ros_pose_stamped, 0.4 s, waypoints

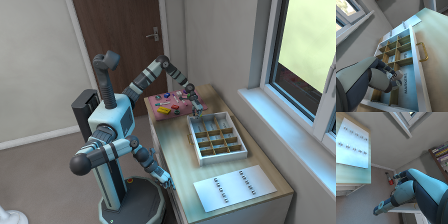R 441 -331 992, 1 0 -100, 97 -25 1, 61, tips 13 -11 103, 12 90 104, 5 37 62, -8 34 55. L 467 362 861, -9 -17 -98, -83 55 -2, 10, tips 13 -23 104, 13 -54 105, 5 -38 54, -8 -35 49. Base. Camera 742 -1071 2025, -25 76 -60, 96 25 -9
right_pose: {position: {x: 0.4407, y: -0.3312, z: 0.9920}, orientation: {x: 0.790, y: 0.613, z: 0.003, w: 0.002}}
right_gripper: {position: 0.0611}
right_thumb: {thumb_x: 0.0126, thumb_y: -0.0106, thumb_z: 0.1032}
right_index: {index_x: 0.0125, index_y: 0.0895, index_z: 0.1036}
right_middle: {middle_x: 0.0053, middle_y: 0.0367, middle_z: 0.0620}
right_ring: {ring_x: -0.0083, ring_y: 0.0336, ring_z: 0.0554}
left_pose: {position: {x: 0.4667, y: 0.3615, z: 0.8612}, orientation: {x: 0.471, y: -0.877, z: 0.055, w: 0.083}}
left_gripper: {position: 0.0104}
left_thumb: {thumb_x: 0.0129, thumb_y: -0.0230, thumb_z: 0.1041}
left_index: {index_x: 0.0129, index_y: -0.0542, index_z: 0.1052}
left_middle: {middle_x: 0.0054, middle_y: -0.0377, middle_z: 0.0536}
left_ring: {ring_x: -0.0083, ring_y: -0.0348, ring_z: 0.0489}
base: {forward: 0.0000, left: 0.0000, turn_left: 0.000}

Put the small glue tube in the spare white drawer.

right_pose: {position: {x: 0.4406, y: -0.3318, z: 0.9919}, orientation: {x: 0.790, y: 0.613, z: 0.004, w: 0.001}}
right_gripper: {position: 0.0610}
right_thumb: {thumb_x: 0.0127, thumb_y: -0.0102, thumb_z: 0.1033}
right_middle: {middle_x: 0.0053, middle_y: 0.0367, middle_z: 0.0619}
right_ring: {ring_x: -0.0083, ring_y: 0.0341, ring_z: 0.0550}
left_pose: {position: {x: 0.5250, y: 0.2235, z: 0.8610}, orientation: {x: 0.477, y: -0.864, z: 0.092, w: 0.132}}
left_gripper: {position: 0.0000}
left_thumb: {thumb_x: 0.0136, thumb_y: -0.0303, thumb_z: 0.1024}
left_index: {index_x: 0.0138, index_y: -0.0474, index_z: 0.1035}
